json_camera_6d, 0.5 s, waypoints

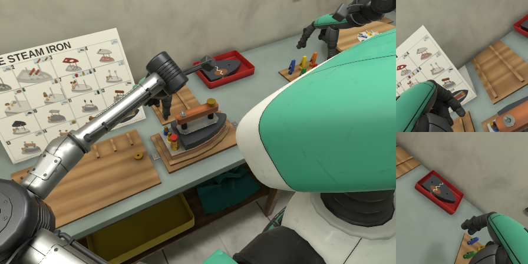R 330 -217 737, 2 66 75, -45 -66 59, 96, tips 15 -12 123, 24 106 124, 6 106 125, -10 40 66, -21 39 59. L -97 -61 699, -1 63 78, 51 67 -54, 20, tips 15 -23 124, 15 -71 125, 6 -43 74, -10 -41 66, -21 -39 60. Base. Camera 655, -2 -67 -75
{"right": {"position": [0.330, -0.217, 0.737], "rotation": [-0.891, 0.351, -0.287, -0.453, -0.664, 0.595], "gripper": 0.096, "thumb": [0.015, -0.012, 0.123], "index": [0.024, 0.106, 0.124], "middle": [0.006, 0.106, 0.125], "ring": [-0.010, 0.040, 0.066], "little": [-0.021, 0.039, 0.059]}, "left": {"position": [-0.097, -0.061, 0.699], "rotation": [0.862, -0.393, 0.321, 0.508, 0.674, -0.537], "gripper": 0.020, "thumb": [0.015, -0.023, 0.124], "index": [0.015, -0.071, 0.125], "middle": [0.006, -0.043, 0.074], "ring": [-0.010, -0.041, 0.066], "little": [-0.021, -0.039, 0.060]}, "base": [0.000, 0.000, 0.000]}

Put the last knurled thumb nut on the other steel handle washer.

{"right": {"position": [0.330, -0.217, 0.738], "rotation": [-0.891, 0.352, -0.286, -0.453, -0.664, 0.595], "gripper": 0.096, "thumb": [0.015, -0.013, 0.123], "index": [0.024, 0.106, 0.124], "middle": [0.006, 0.107, 0.125], "ring": [-0.010, 0.040, 0.066], "little": [-0.021, 0.039, 0.059]}, "left": {"position": [-0.179, 0.044, 0.761], "rotation": [0.886, -0.356, 0.297, 0.464, 0.692, -0.553], "gripper": 0.020, "thumb": [0.015, -0.023, 0.124], "index": [0.015, -0.071, 0.125], "middle": [0.006, -0.043, 0.074], "ring": [-0.010, -0.041, 0.066], "little": [-0.021, -0.039, 0.060]}, "base": [0.000, 0.000, 0.000]}
